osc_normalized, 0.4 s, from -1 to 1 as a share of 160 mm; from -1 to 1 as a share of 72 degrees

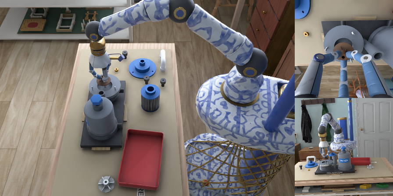R 651 42 964, 1 0 -100, 30 95 0, 13, tips 0 -15 147, 10 8 146, -13 7 146. Base. Camera 268 817 1874, 14 -60 -78, -97 -23 0

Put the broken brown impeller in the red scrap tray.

[-0.002, 0.003, 0.006, 0.000, 0.000, 0.000, 0.71, 0.000, -0.039, 0.042, 0.054, 0.017, 0.067, -0.047, 0.024, 0.065, 0.000, 0.000, 0.000]
